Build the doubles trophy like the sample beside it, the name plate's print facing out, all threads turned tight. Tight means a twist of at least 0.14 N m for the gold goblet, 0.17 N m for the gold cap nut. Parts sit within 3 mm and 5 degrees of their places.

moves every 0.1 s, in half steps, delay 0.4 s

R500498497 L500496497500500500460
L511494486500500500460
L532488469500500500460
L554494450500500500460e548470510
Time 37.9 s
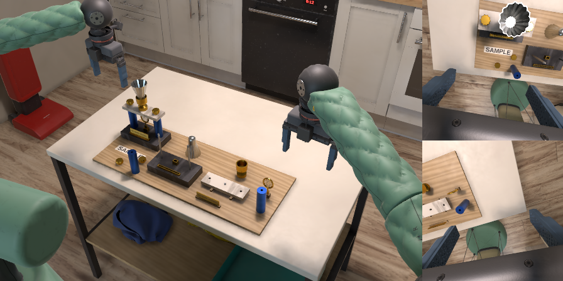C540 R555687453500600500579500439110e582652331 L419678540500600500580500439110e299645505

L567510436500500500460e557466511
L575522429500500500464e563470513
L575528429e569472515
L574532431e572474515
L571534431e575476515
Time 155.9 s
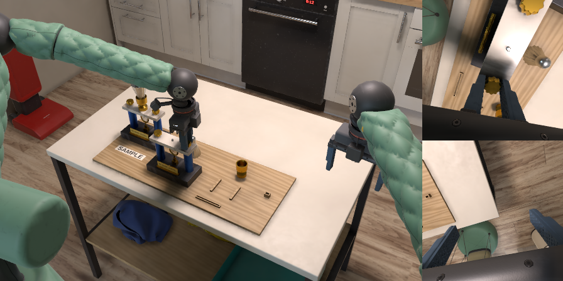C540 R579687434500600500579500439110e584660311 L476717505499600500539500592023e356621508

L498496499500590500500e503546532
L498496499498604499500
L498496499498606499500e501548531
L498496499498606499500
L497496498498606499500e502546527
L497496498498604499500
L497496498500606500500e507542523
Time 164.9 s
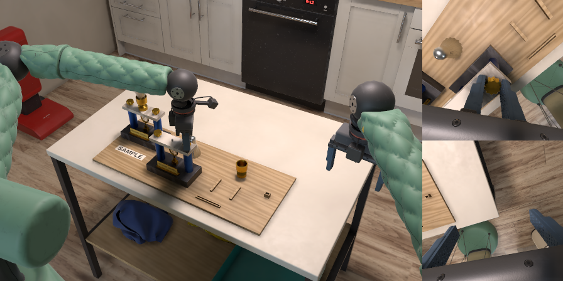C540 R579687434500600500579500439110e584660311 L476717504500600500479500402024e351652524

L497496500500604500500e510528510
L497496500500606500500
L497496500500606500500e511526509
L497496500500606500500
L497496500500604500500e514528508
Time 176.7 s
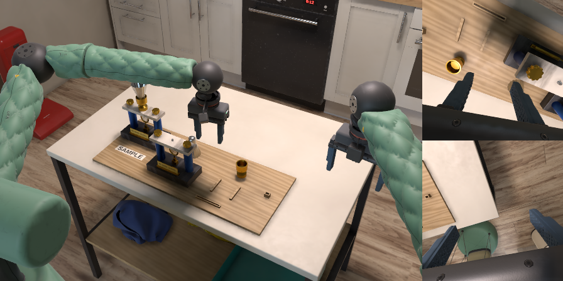C540 R579687434500600500579500439110e584660311 L497713505500600500403500522058e373652523

L544540499501424498500e561508489
L536544500500432500500e555512492
L523540500500452500500e542516495
L510532500501472498500e528518499
L500516500e517514501
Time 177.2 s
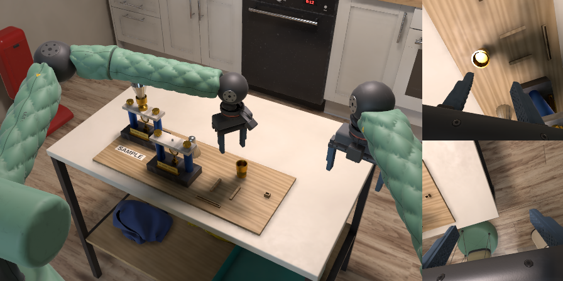C540 R579687434500600500579500439110e584660311 L513723504500600500415500447058e390650520

Le514512501
L498496499500500500500
L498496499
L498500499
L497514500
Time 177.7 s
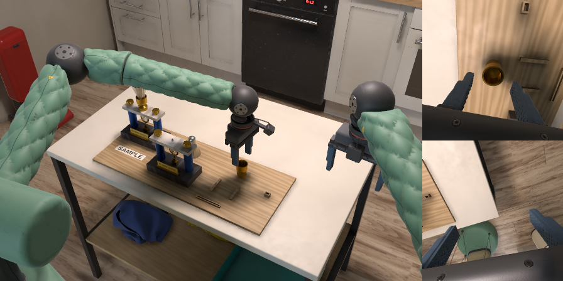C540 R579687434500600500579500439110e584660311 L518732504500600500436500423058e394651519

L497528500
L496536499
L497536498e516526505
L498528499e516520502
L498516499
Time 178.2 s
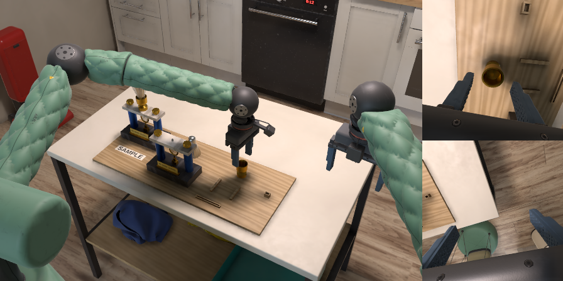C540 R579687434500600500579500439110e584660311 L518734504500600500436500423058e395653520

L496506499
L496500499
hold
hold
L498498499500500500460
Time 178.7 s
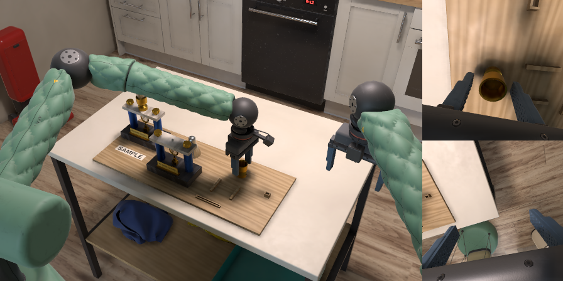C540 R579687434500600500579500439110e584660311 L518742504500600500436500423058e396656520

L498498499500500500460
L497496500498500499460
L497496500498500499490
L497496500500500500490
L498498499500500500490
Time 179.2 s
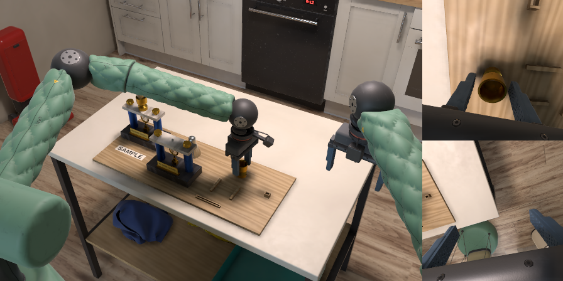C540 R579687434500600500579500439110e584660311 L518743504500600500436500423037e396656520

hold
hold
hold
hold
hold
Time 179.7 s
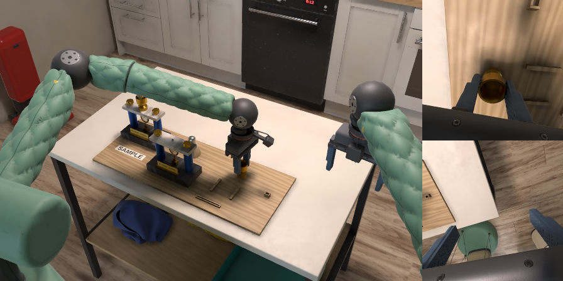C540 R579687434500600500579500439110e584660311 L518743504500600499436499423037e396656521

hold
L498496499
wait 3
L493468499501490498500
L490440500501474498500e499474492
L484432501500450500500e495462486
L477442500500432500500e493462487
L472446504500422500500e485462486
L469448507500420500500e483462487
L465454506500420500500e483464487
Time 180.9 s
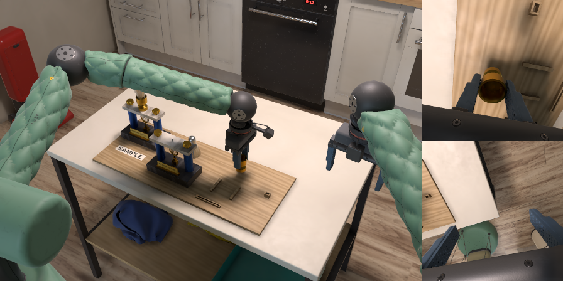C540 R579687434500600500579500439110e584659311 L517733504500600500453500412037e393650519

L462454506500418500500e479460484
L461458505500422500500e479464484
L458458505499420502500e478464483
L457458507500420500500e476462482
L455460506500420500500e475462480
